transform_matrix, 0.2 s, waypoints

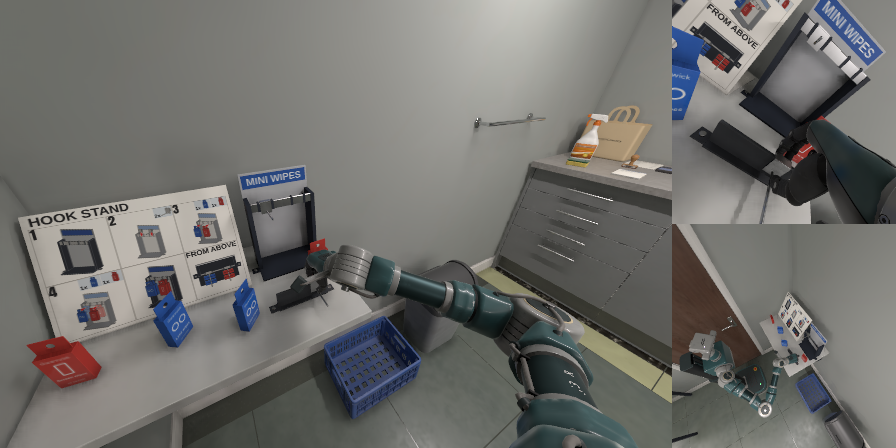R 593 -186 48, 26 2 -97, 96 6 26, 25, tips 15 26 124, 24 66 125, 7 67 125, -10 40 66, -22 39 60. Base. Head -24 30. Camera 135 -41 510, 79 -35 -50, -41 -91 0
matrix: -0.067 0.964 0.257 0.593 0.998 0.065 0.018 -0.186 0.001 0.257 -0.966 0.048; gripper: 0.025; thumb: 0.015 0.026 0.124; index: 0.024 0.066 0.125; middle: 0.007 0.067 0.125; ring: -0.010 0.040 0.066; little: -0.022 0.039 0.060
base: 0.000 0.000 0.000
head: -0.420 0.525

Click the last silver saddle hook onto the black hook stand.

matrix: -0.068 0.964 0.258 0.593 0.998 0.065 0.018 -0.186 0.001 0.258 -0.966 0.047; gripper: 0.019; thumb: 0.015 0.029 0.124; index: 0.024 0.063 0.125; middle: 0.007 0.063 0.125; little: -0.021 0.039 0.060
head: -0.418 0.527
